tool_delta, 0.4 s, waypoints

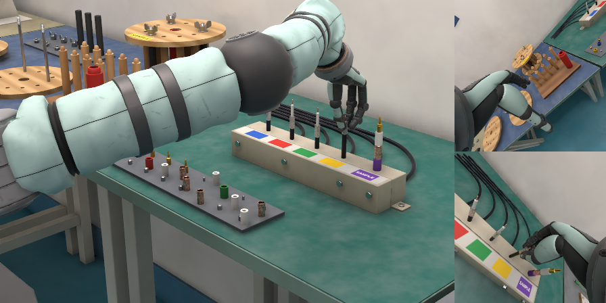R 186 430 1168, 0 100 0, 75 0 66, 3, tips 13 31 105, 18 49 106, 3 44 105. L -519 254 1428, 0 100 0, -75 0 -66, 81, tips 13 10 103, 18 -89 104, 3 -90 105. Base. Camera 544, -1 38 93, 100 2 0

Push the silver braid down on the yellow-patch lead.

R500499502500500500497t501513496i499490496m500499498 L500500500 B500500500
